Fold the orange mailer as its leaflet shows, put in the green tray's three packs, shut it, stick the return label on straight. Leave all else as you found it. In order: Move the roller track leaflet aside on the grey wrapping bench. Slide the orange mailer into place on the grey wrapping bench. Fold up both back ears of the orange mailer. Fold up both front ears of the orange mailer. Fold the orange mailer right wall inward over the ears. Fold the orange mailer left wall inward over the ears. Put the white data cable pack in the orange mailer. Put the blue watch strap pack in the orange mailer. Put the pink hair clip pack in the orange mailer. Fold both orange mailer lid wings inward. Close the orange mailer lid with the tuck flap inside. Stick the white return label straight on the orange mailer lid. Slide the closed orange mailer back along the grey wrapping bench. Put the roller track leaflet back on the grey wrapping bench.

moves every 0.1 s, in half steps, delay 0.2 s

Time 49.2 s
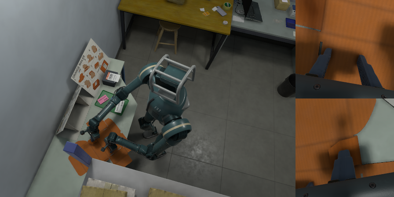C563 R413912355482592464433515573000e470856433 L448915341481597484438501579052e528869326

R501516502
hold
hold
R501516502501500497500 L518482486499500498460
L536454467498500501460
L555454436496498506460e554504440
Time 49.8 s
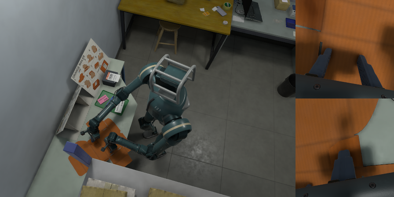C563 R413912355482591463433516572000e471856433 L448915341481597484438501579052e530870325

L565476413494496507461
L542488402492496507500
L504492404492496507500
L459494422491496505500
L429496448491498504500
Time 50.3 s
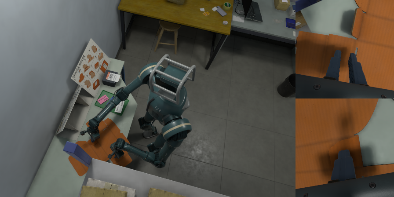C563 R413912355482591463433516572000e471856433 L460906323476595479437501577012e543870312

L424492497497500503500
L435490542504504505500
L449498556510506509500
L462514547513506512500
L469530536513508512500
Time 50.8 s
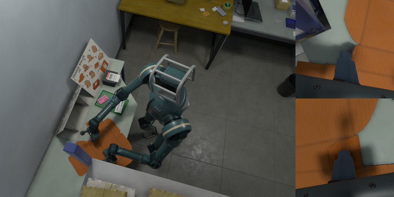C563 R413912355482591463433517572000e471856433 L445904316472593476436500577000e532866312

L475542529513508512500
L484546519512506508500
L493542509
L498526501503502501500
R500510504 L501508497500500500500
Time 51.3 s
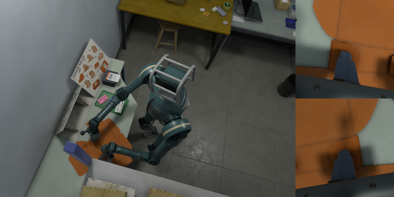C563 R413912355482591463433517572000e471856433 L438912325461591489442485580000e532868317

R492484512508502503500 L510482487493496494500
R479454523514504509500 L520454475487494490500e492490479
R463440538515506511500 L533442457487492490500
R461458556514506509500 L549458449487492490500
R476480576514506509500 L568482461489494487500
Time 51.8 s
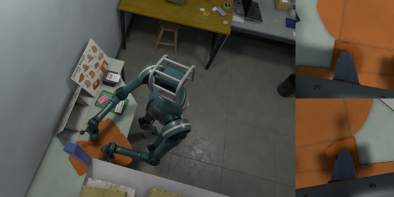C563 R411908357479592467434511574000e469856434 L439909323464592485440489579000e532868316

R502498589514506508500 L587500486490494485500
R537508597511504502500 L601508517496496489500
R562510598507502497500 L608512542502498493500
R573510596506500493500e535520602 L611512554504500494500
R575512595506500493500 L611512556505500492500
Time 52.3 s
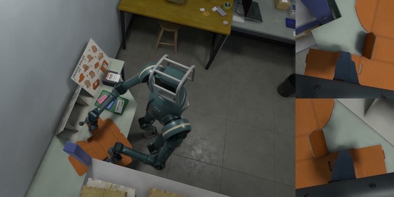C563 R409903378471594480437497578000e469858450 L459904317475594475436503576000e543869310

R575512595506500493500 L611514554505500492500e578508502
R571512590504500494500 L603512550506500493500e574504502
R543508556 L564508531e546500502
R514504518501500497500 L521504511
hold
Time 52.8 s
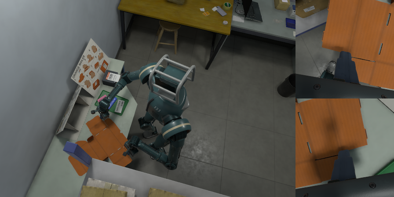C563 R429906404475596485437496578000e480861477 L489907331480596479436503577000e565872311

hold
R505530496 L497528503
R508556493 L493552505
R507550491 L491544505
R505528492 L492524507
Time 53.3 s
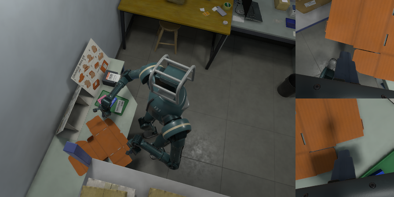C563 R431909406476596485437497578000e482862479 L491909333481596480436503577000e567872311

R512512487 L489508515
R518510480 L484502519
R520506479 L487498511
R515500483 L495492504
R513490484 L498482505
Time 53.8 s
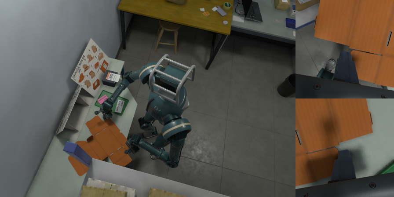C563 R432915404475596486438495578000e484864477 L488916336481596479436504577000e565874315

R510476487 L495470508
R513460484 L489458515
R517454478 L486454520
R514470482 L489470517
L493490509
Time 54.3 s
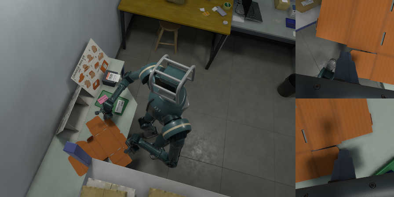C563 R434908402475596486438495578000e482863476 L488909336482596479436505576000e562874315

hold
hold
R492536512 L510536487
R481564522 L520564475
R493552509 L511552489
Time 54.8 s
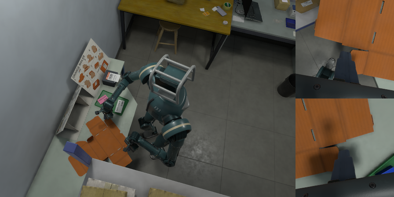C563 R435906401476596486438496578000e482863475 L487906338481596479436504576000e561874316

R506520493 L495518508
R510498487 L490496513
R512488487 L491486510
R514474482 L491474514e481500501
R519466478 L485464521
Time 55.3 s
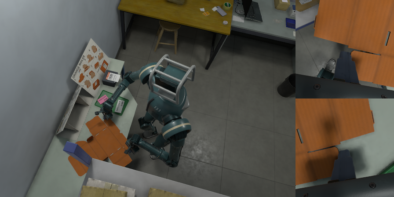C563 R433915403476596486438495578000e484864476 L488915335481596479435504576000e565874315

R528462466 L476460533
R534464459 L470462539
R528482466 L477480530
hold
R501498497
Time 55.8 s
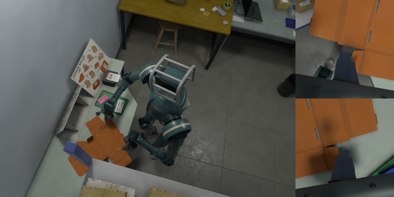C563 R438905398476596486437496578000e482864473 L484905341481596479436503577000e557875318

hold
L500498500
hold
R503494492 L497498499501500502500
R511488479 L493496498503502503500
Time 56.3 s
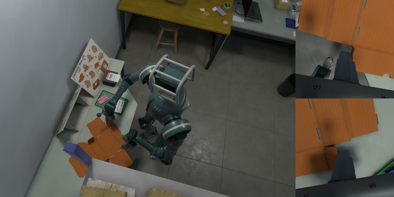C563 R439905396476596485437497578000e482865472 L483905342481596480436503577000e556875319

R517486472 L492496501506502504500
R520490473 L491498504503502503500
R520496475499500498500 L492498507
R518504476496500495500 L493498509503502501500
R517508476493498494500 L492500512503502503500
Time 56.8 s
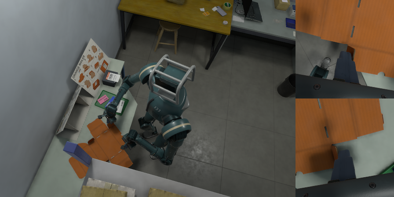C563 R443902390476596485437497578000e482866468 L481904343478596483437500578000e556875319

R516510481491496493500 L490502513506502504500
R514508486492498495500 L490502513506502504500
hold
R501500497499500498500
R499500498
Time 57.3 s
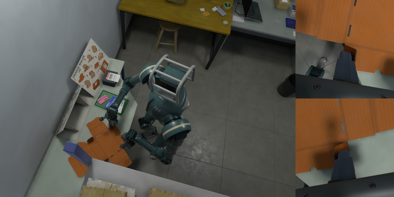C563 R447904386482596479436505577000e484867466 L479904345476596486438495578000e555875320

hold
hold
hold
R508524482491496493500 L477522519509504507500
R517546466482496488500 L458542536516508513500
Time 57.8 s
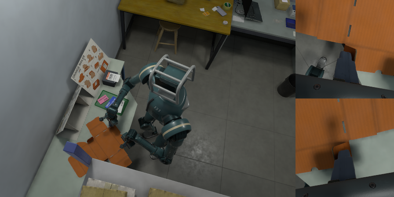C563 R447904385482596479436505577000e484867465 L479904345475596487438495579000e555875320

R515552473486496491500 L468546527513506512500
R506544489493498494500 L488542513507502506500
R501526497 L499526503
R500512504 L502506499
R493486516508502503500 L508476488495498493500
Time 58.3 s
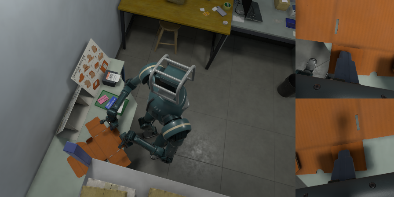C563 R449913380490595469435517574000e487869464 L473914351467594496442484580000e557876322

R483456528514504509500 L520448475489496489500
R467444543513506512500 L531442458486494491500e491492476
R455454550511504511500 L537454447485494489540
R442462529499500503500 L508458458491496487540
R431466499483496496500 L467460481494496485540
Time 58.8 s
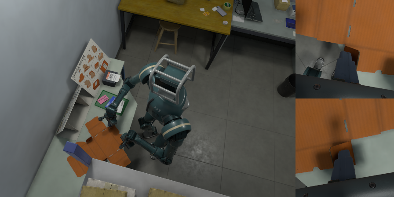C563 R443904388482596478436505577000e483866467 L479903343475596486438495579001e555875318

R429482472477492492500 L432476503496498491540
R429496455477492490500 L417498517499500496540
R429500444478494493500 L417512519500500500540
R431504443482496498500 L424520514500500500540
R431508443488498502500 L437528509498500501540
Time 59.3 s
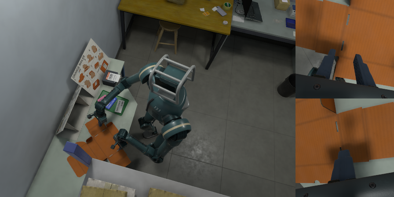C563 R426899382490592463433521571000e476863463 L465899342483597484437502578042e539873322

R430508441492498507500 L449532502499500503540
R432508440495500508500 L459536499501500502536
R432510440495500508500 L465538498
R432512440495500508500 L477540500
R435512442495502508500 L489544500
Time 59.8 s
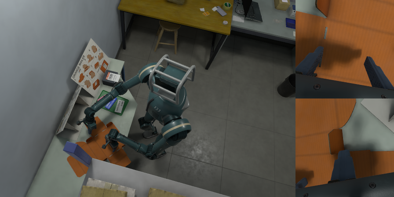C563 R407901366488588454431526568000e468857446 L450907344483597483437502577087e528869327

R455516444500502504500 L498538501
R481520451508502499500 L501528502
R507524463513502495500 L503524501
R524524474516504492500 L504532500
R518518486
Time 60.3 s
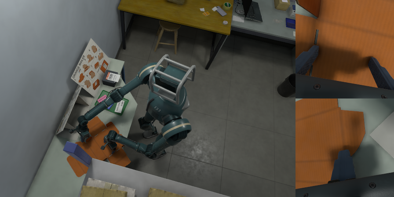C563 R395905352485588455431523569000e462841423 L447915344481597484437500577100e527869329

L506532500
R496506501502500499500
hold
hold
hold
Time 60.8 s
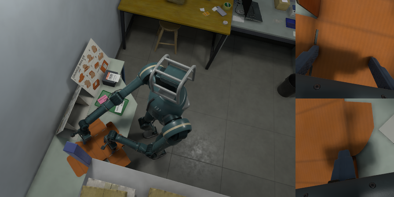C563 R399908350487591461433521571000e463835414 L447915344480597484437500577100e528870329

hold
R488502507499500503500
R484502515496498506500
R491502516499500503500
R502500512504502500500
R513490510511504502500
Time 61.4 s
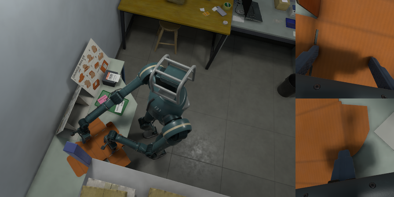C563 R397907352485590459432520570000e463838417 L447915344480597484437500577100e528870329

R518482519514504503500
R524476523511504500500
R530476527506502498500e501528553
R538480531503500497500 L507532495499498496500
R542490537
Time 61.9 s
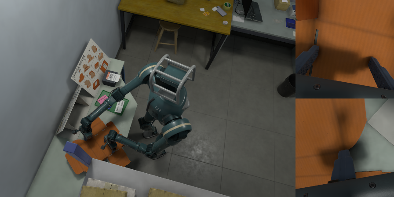C563 R402901356481592467434513574000e464847430 L447915345480597484438500579100e528869329

R544506541
R544522541
R543536539
R534542532
R494524502
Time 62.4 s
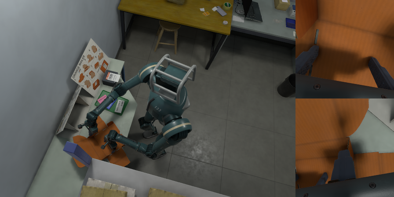C563 R412896364480592465434513574000e466854441 L447915345480597484439500579100e528869329

R459502473
R469490486502498495500
R505480519495496493500
R541484557491496493500
R566498577491496493500
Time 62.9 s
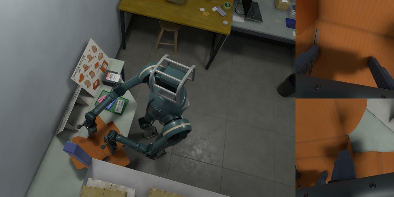C563 R411894364484593467433514573000e465853441 L447915345480597485439500579100e528870329

R577504584491496493500
R581504582491496493500
R588506578
R593510569499498496500
R595516562501500497500
